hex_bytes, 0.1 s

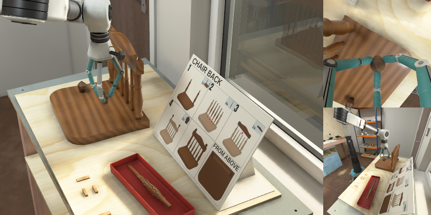R -187 868 1426, 0 100 0, -91 0 -42, 25, tips 0 -17 199, 17 10 199, -17 10 199. Base. Camera 1018, 0 54 84, 100 0 0

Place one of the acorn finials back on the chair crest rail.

8107B36DF8047FF7CCF07800800800800800800800800800800800800
